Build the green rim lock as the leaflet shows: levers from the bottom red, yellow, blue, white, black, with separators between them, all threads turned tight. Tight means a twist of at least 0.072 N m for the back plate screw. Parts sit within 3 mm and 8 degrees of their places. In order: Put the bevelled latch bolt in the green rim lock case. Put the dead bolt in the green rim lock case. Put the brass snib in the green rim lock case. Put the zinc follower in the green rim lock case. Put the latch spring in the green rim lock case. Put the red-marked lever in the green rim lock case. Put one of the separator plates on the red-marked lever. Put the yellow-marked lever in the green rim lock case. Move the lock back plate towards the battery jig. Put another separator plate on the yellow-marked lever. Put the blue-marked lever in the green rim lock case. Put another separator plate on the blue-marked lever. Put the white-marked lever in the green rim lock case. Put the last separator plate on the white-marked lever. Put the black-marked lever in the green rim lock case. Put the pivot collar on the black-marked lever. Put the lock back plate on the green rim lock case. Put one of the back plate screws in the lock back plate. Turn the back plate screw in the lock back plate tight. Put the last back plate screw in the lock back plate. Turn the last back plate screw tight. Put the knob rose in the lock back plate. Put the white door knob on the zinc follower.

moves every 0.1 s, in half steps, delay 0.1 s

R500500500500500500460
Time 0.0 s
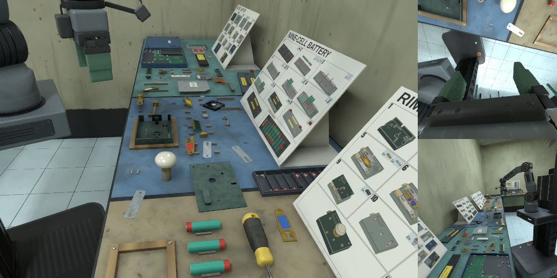C531 R450545385500600500553500415094e381469426

R501504509500498500460
R502512521500496500460
R504522538500492500500
R508532558500486500460
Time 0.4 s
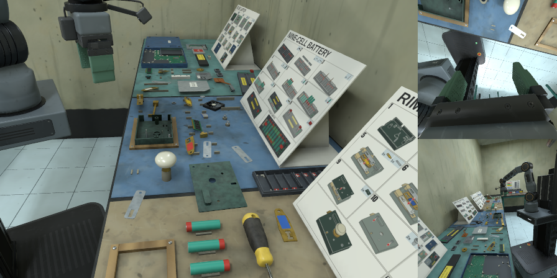C531 R450547388500600500555500417086e380469427

R511542577500478500460
R513550590500470500460
R512554596502464499460
R513556598502462499461
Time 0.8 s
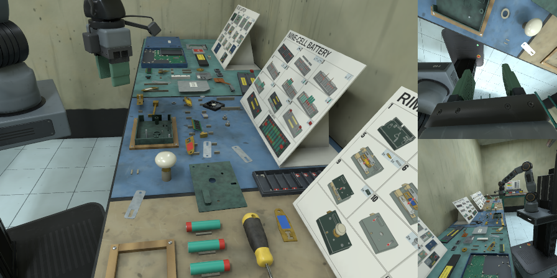C531 R452557406500600499570500429050e381469429

R514556599500460500500
R513556598500458500500
R513556598503456501500
R513556598503456501500
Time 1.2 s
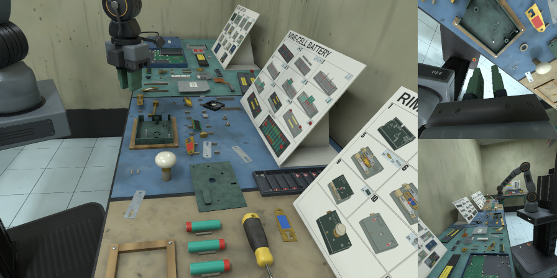C531 R455570428500600499589500454016e386470432

R513556598502456499500
R511556599502458499500
R514556599502462499500
R515556596502466499500
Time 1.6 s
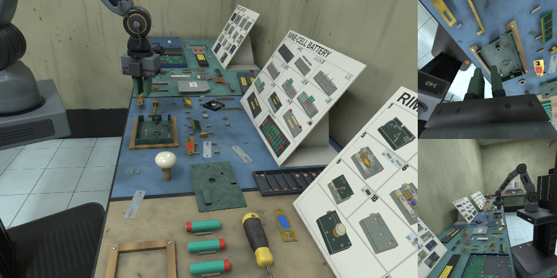C531 R458582450500600500599500485016e396473438

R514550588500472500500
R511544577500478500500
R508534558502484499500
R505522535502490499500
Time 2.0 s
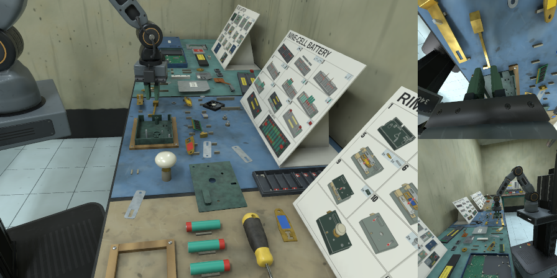C531 R460593468500600499600500505016e407479447

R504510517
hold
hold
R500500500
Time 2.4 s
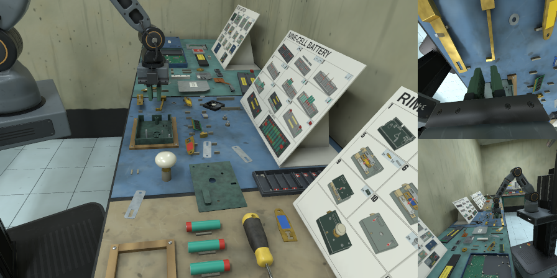C531 R461595471500600500600500508016e409481450

hold
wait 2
R502504511
R503510522501502502500
R506516534
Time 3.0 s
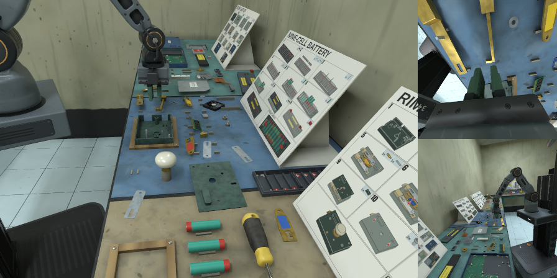C531 R461595473500600500600500507016e409482451

R508520543500504500500
R506520542
R506520534502502499500
R504522519502502499500
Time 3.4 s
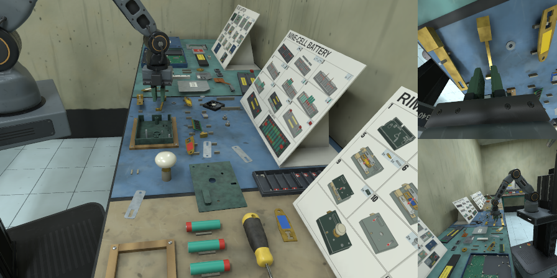C531 R463600482500600500600500505016e413486456

R499524506
R500522500
R500518500
R502510499
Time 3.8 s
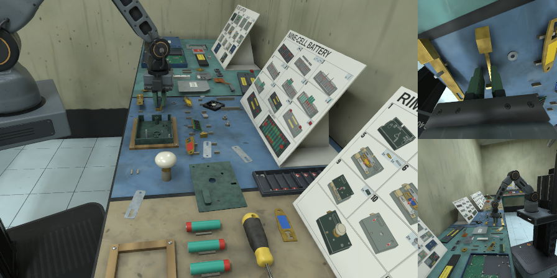C531 R463604483500600500600500504015e416489458

hold
hold
R500500500
R502492499
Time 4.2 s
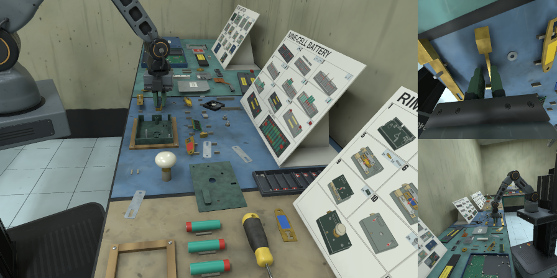C531 R463604483500600500600500504015e416489458

R507488500
R510488500
R507494500
hold
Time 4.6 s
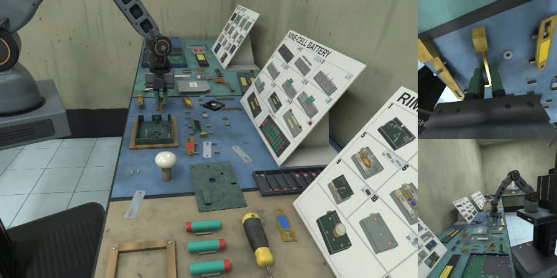C531 R464602483500600500600500504016e415489458

hold
R500506500
R500512500
R500514500
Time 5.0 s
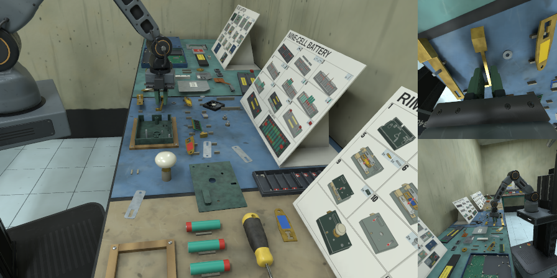C531 R464603483500600500600500504016e416489458

R500514500
hold
R500502500
hold
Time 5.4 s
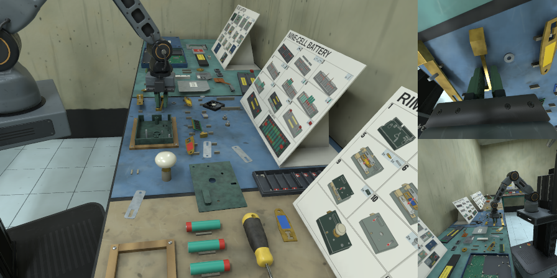C531 R464605483500600500600500504016e417490458

hold
R500500500500500500484
hold
hold
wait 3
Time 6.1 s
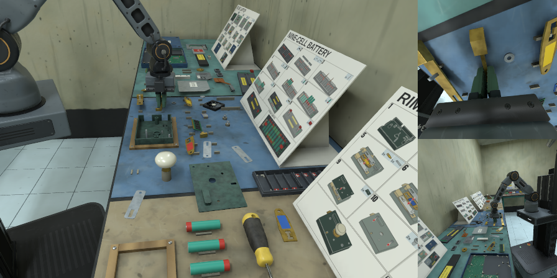C531 R464605483500600500600500504005e417490458

hold
hold
R500484500
R502468496
R504456478
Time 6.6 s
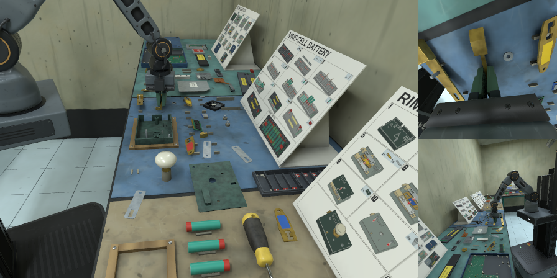C531 R464603483500600500600500504005e416489458

R510452454500496500500
R516464421500494500500
R520484394500492500500
R524496382498490501500
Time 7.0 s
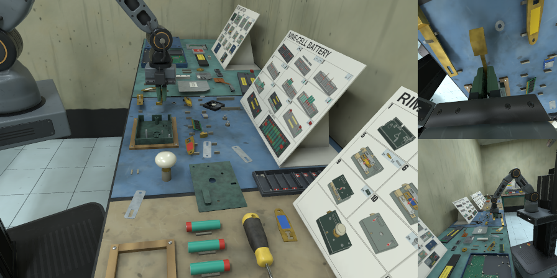C531 R467595470500600501600500508005e413484451

R524498382498490501500
R522504393500492500500
R519510410500492500500
R511514442
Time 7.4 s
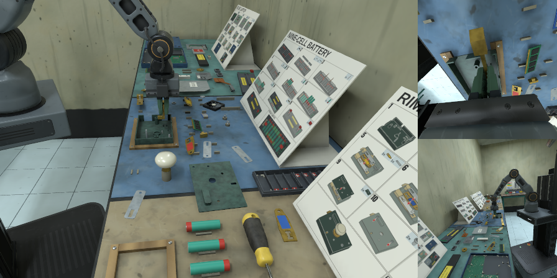C531 R472595445500600501599500515005e415483439

R506516469
R504510488
hold
R500500500
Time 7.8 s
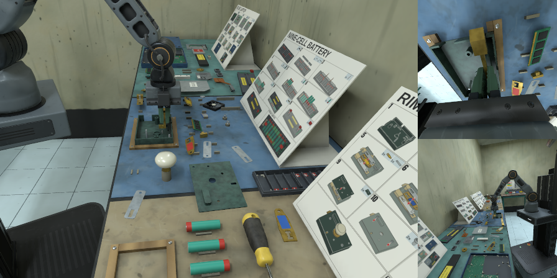C531 R474598439500600500599500516005e417485436

hold
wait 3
R499500503493500497500
R499500503488498493500
R499500503
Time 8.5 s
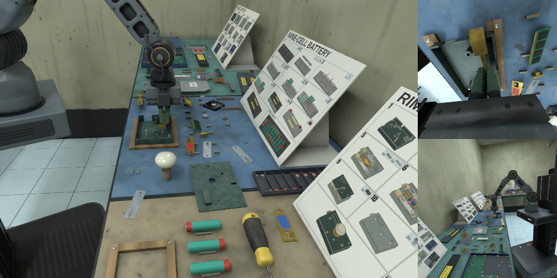C531 R474598439500600498599500516005e417485436

R501502502
R500504500
R500504500
R500504500
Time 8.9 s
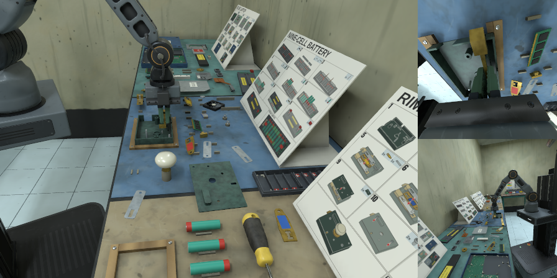C531 R474598439502600495599498517005e417485437

R500506500
R500506500
R500506500
hold
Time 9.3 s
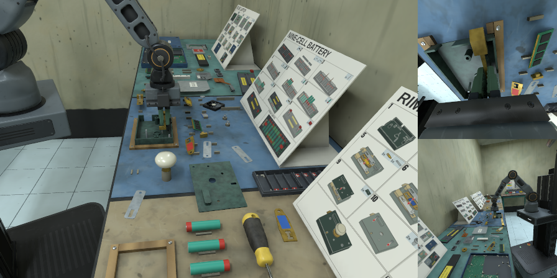C531 R474600439502600495599498517005e418486437

hold
hold
R500510500
R500520500
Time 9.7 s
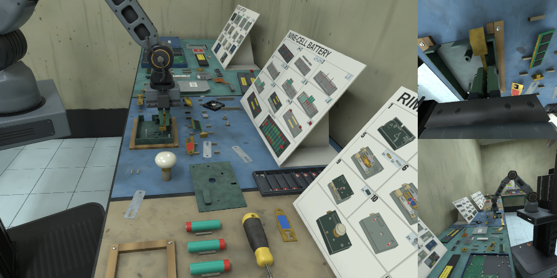C531 R474600439503600495599498517005e418486437

R500522500
R500518500
R500510500
hold
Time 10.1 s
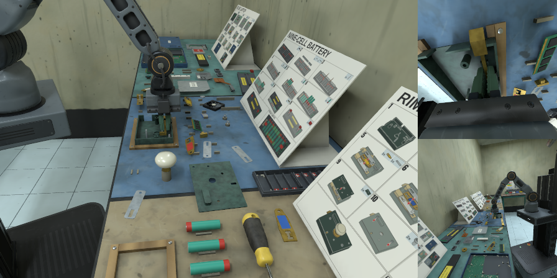C531 R474604439502600496599498517005e421488437

hold
R499502498
R499498498
R500498500504500502500
R501500502509500503500
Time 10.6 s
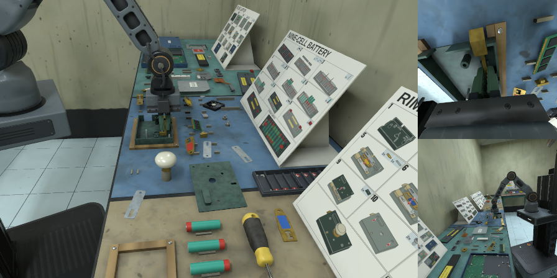C531 R474604439502600496599498517005e420488437

R503500501508500502500
R500500500
hold
R500502500
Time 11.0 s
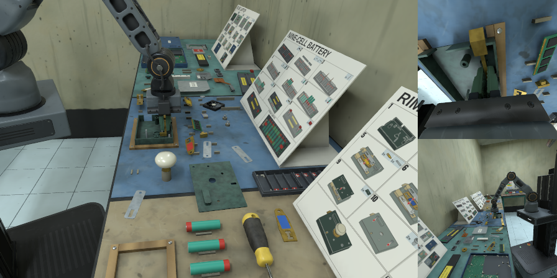C531 R474604439501600500599499517005e421488436

R500504500
R500506500
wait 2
R500502500
R500500500499500503510
R500500500499500503507
R500500500500500500500
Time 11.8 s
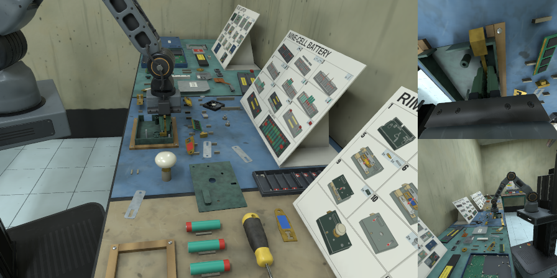C531 R474604439501600500599499517005e421488436

hold
hold
R500502500
hold
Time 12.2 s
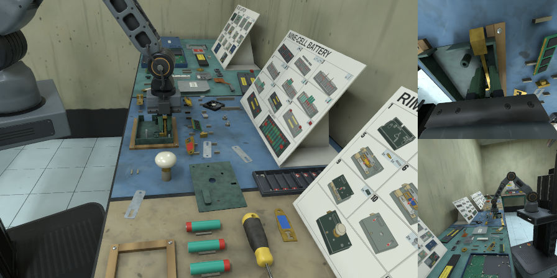C531 R474604439501600500599499517012e421488436

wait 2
R500500500
R500490500
R500478500
R500466500
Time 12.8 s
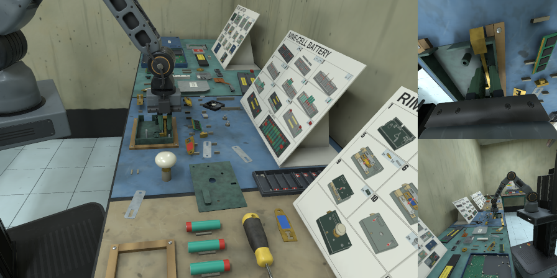C531 R474603439501600500599499517012e420488436

R500460500
R500466500
R500478500
R500490500
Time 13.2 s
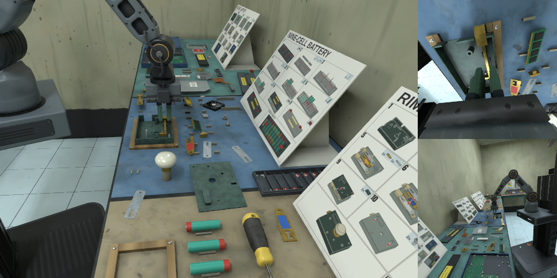C531 R474595439501600500599499517012e416484436

hold
hold
hold
R493500512500500500517
R485498525497500499500
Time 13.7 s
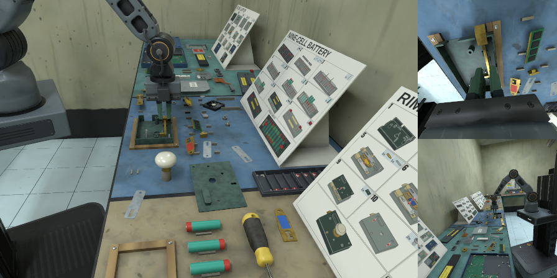C531 R474595439501600500599499517012e415484436

R473496542494500499500
R464498558494498499500
R454496575490496500500
R446496585487496499500
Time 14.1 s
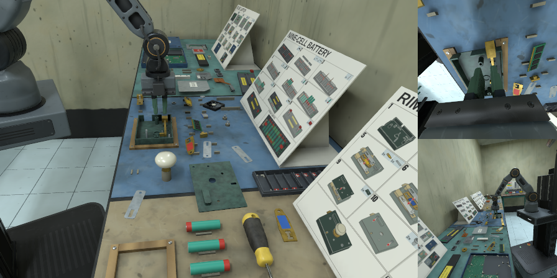C531 R468594448501600497598499517020e412481440

R444496589487496499500
R444496589486496500500
R446496588486496500500
R446496585487498499500
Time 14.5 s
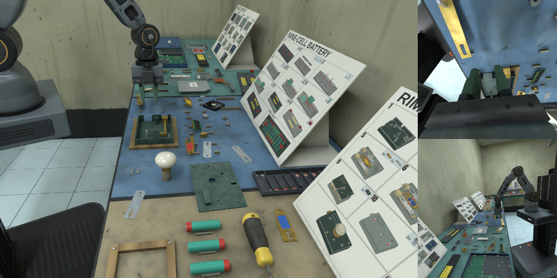C531 R456593467502599486598500521029e405479451

R451496574490498500500
R461498560494498502500
R475498541497498502500
R486498526
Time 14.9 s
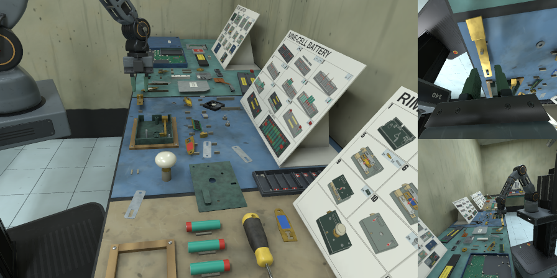C531 R445592484503598478597502522029e401480460

R493500512
hold
hold
hold
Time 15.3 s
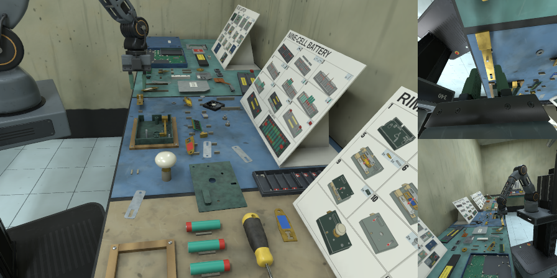C531 R443592487503597478597502523029e400480461

hold
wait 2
R502512499501500497500
R502524499
R501530497501500497500
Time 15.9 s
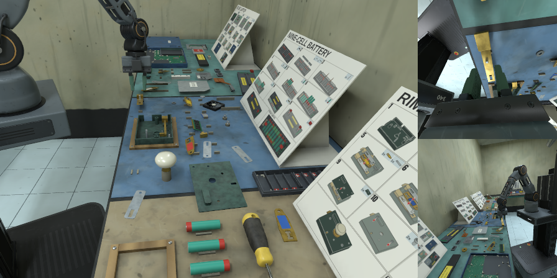C531 R444594487504597478597501523029e400481462

R503532498502500496500
R502528499501500497500
R500524500
R500522500
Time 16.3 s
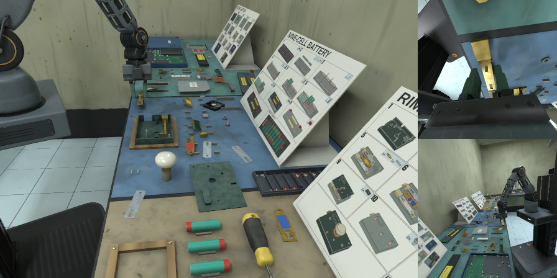C531 R444601487506597478597499523029e403483464

R500518500
R500510500
hold
hold
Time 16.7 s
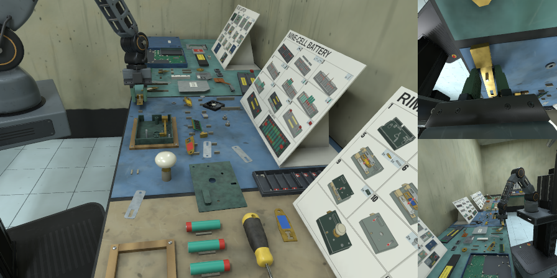C531 R444604487506597478597499523029e405485466

R500500500500500500471
hold
hold
hold
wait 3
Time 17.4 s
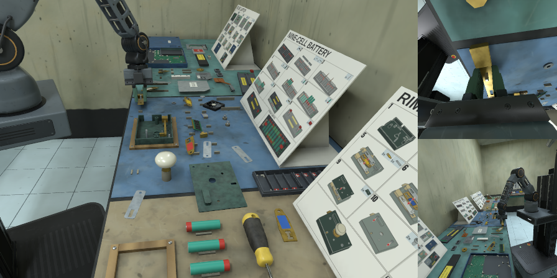C531 R445604487506597478597499523020e406485466

hold
R493486497
R494470495
R502460482501500502500
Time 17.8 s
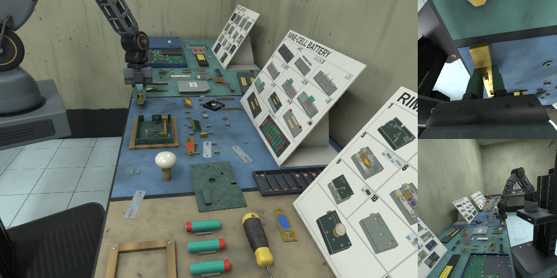C531 R444602487506597478597499523019e405485466

R514460464506502501500
R523470434508502502500
R530484409511504502500
R534494397514504503500
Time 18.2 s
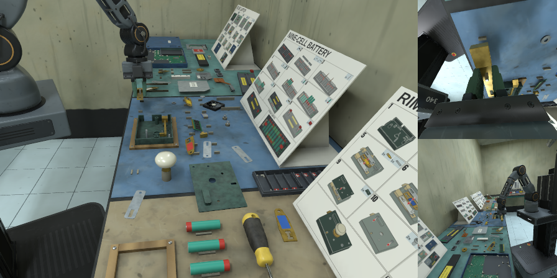C531 R448595476505598483598499522019e402480457

R535498394514504503500
R536498396514504503500
R535502399511504502500
R530506409508504502500
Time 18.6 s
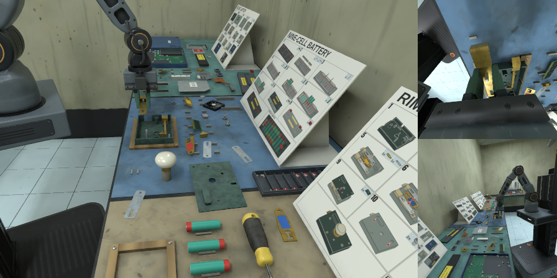C531 R456594452502600494598499518019e404478444

R524510425507502503500
R516514453
R510514476502502499500
R504510492
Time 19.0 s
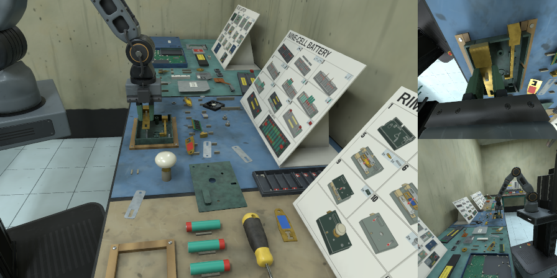C531 R460597438501600499599500517019e409479436

R501502497500500500500
hold
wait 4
R499500503
hold
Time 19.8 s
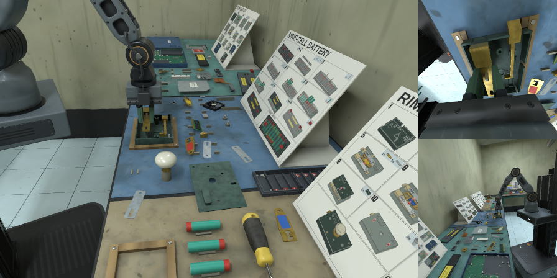C531 R461598438501600499599499516019e410480436

hold
R500502500
hold
R500502500
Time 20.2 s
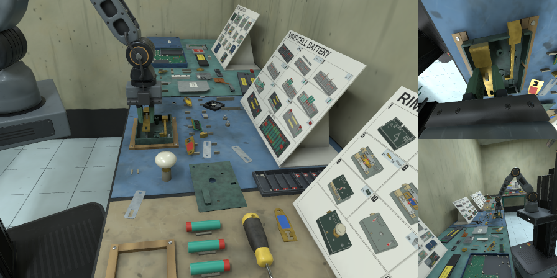C531 R460598438501600499599499516019e410480436

R500504500
R500506500
R500508500
R500512500
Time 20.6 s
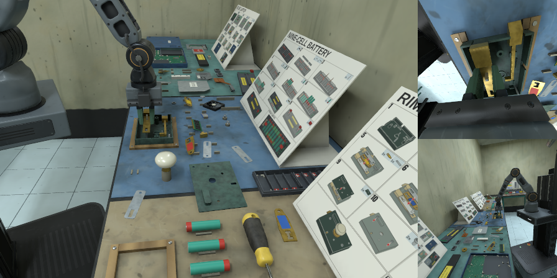C531 R461599438501600499599499516019e411481436

hold
R500502500
hold
hold
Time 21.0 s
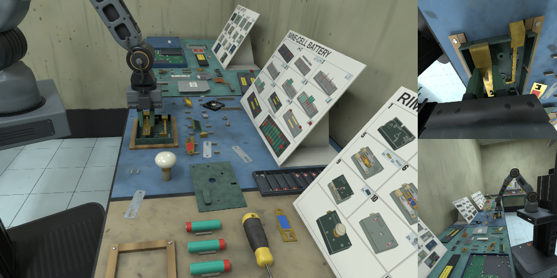C531 R460601438501600499599499516019e412482436

R500510500
R500518500
R500522500
R498518501
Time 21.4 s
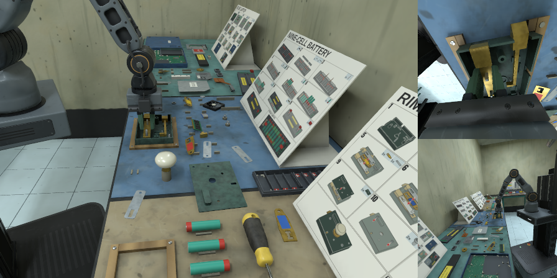C531 R461604438501600499599499516019e414483436

R500510500
R500502500
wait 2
R500500500
R501496497
hold
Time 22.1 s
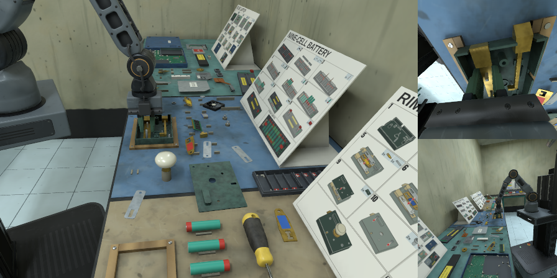C531 R460606438501600499599499516019e416484436

hold
R500500500
R500502500
hold
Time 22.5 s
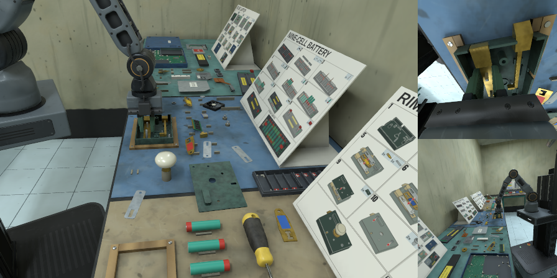C531 R460605438501600499599499516019e415484436

hold
R500500500500500500510
R500500500500500500505
hold
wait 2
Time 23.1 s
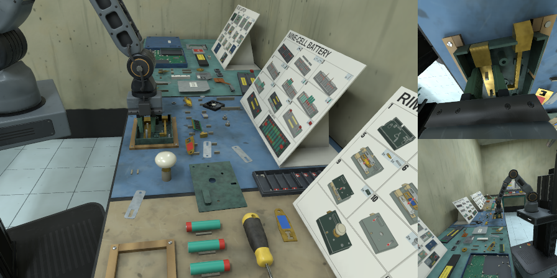C531 R460606438501600499599499516024e416484436

hold
R500498500
R500490500
R500478500
R500466500
R500460500
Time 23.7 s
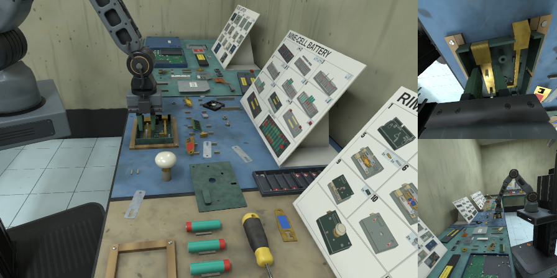C531 R460603438501600499599499516024e414483436

R500466500
R500478500
R500490500
R500496500
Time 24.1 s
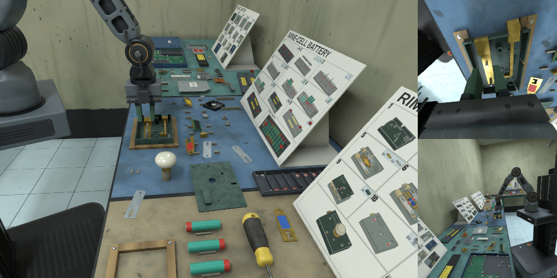C531 R460596438501600499599499516024e409479436

hold
hold
R516498499500508500500
R535496498500520500500
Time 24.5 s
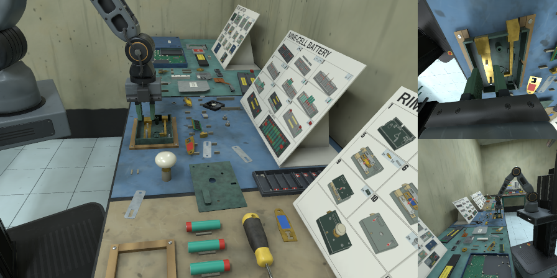C531 R461595438501600499599499516024e408479436

R555496496500538500500
R569498494502552499500
R570500493502558499500
R566500494500562500500
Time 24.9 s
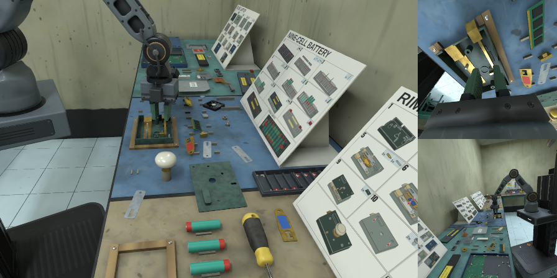C531 R474595437501600499599499484024e414483435

R562500494500562500500
R560500496502562499500
R562500494502562499500
R564500495500560500500
